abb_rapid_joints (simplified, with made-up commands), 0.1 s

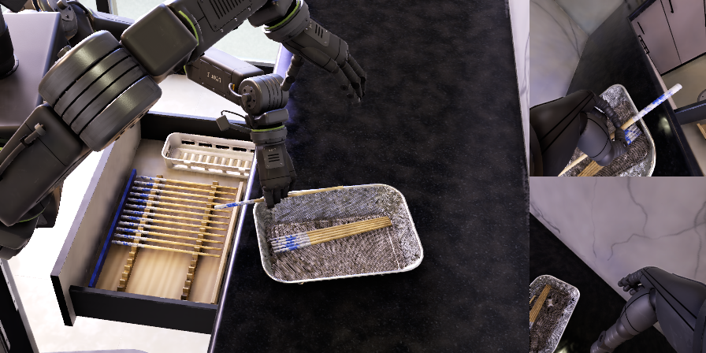R joints 147 16 -121 96 -73 71 -102, 508 -34 659, -1 0 -100, 98 -17 -1, 81, tips 13 -10 103, 18 89 104, 3 90 105, -11 90 102, -24 88 86. L joints 39 41 -51 109 -107 69 149, 448 92 291, 1 3 -100, -17 99 2, 0, tips 15 -32 90, 16 -46 92, 6 -37 54, -8 -35 48, -18 -35 43. Torso joints 787. Base. Camera 371 -892 1362, 5 70 -71, 100 -6 1
T_ROB_R: MoveAbsJ [147.5,16.4,-120.5,95.8,-72.5,70.8,-101.5], v10, fine, tool0;
T_ROB_R: g_MoveTo 80.6;
T_ROB_R: Set_thumb [12.5,-10.4,103.3];
T_ROB_R: Set_index [17.7,89.0,104.3];
T_ROB_R: Set_middle [3.3,89.6,105.3];
T_ROB_R: Set_ring [-10.5,89.9,102.2];
T_ROB_R: Set_little [-23.7,87.8,85.8];
T_ROB_L: MoveAbsJ [39.2,41.3,-51.3,108.8,-107.5,69.0,149.3], v10, fine, tool0;
T_ROB_L: g_MoveTo 0.0;
T_ROB_L: Set_thumb [14.6,-31.7,90.3];
T_ROB_L: Set_index [16.5,-45.5,91.8];
T_ROB_L: Set_middle [5.8,-37.2,53.9];
T_ROB_L: Set_ring [-8.1,-35.2,47.8];
T_ROB_L: Set_little [-18.0,-34.8,43.1];
Set_torso [786.9];
Set_base [0.0,0.0,0.0];

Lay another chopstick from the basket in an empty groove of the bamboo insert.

T_ROB_L: MoveAbsJ [31.6,52.5,-49.5,121.7,-104.0,66.9,146.8], v600, fine, tool0;
T_ROB_L: Set_thumb [15.0,-35.5,88.3];
T_ROB_L: Set_index [16.8,-41.1,89.2];
T_ROB_L: Set_middle [5.8,-37.2,53.8];
T_ROB_L: Set_ring [-8.2,-34.5,48.5];
T_ROB_L: Set_little [-17.7,-34.8,43.0];
